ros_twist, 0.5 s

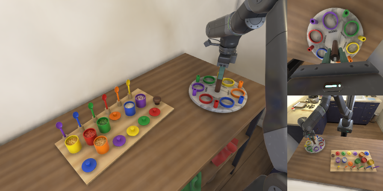R 553 -358 119, 0 0 -100, 52 -85 0, 25. Base. Camera 99 313 631, 68 -36 -64, -52 -85 -7

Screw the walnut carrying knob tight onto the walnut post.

twist: {linear: {x: -0.001, y: 0.000, z: 0.025}, angular: {x: 0.00, y: 0.00, z: 0.00}}
gripper: {position: 0.036}
cmd_vel: {linear: {x: 0.000, y: 0.000}, angular: {z: 0.000}}
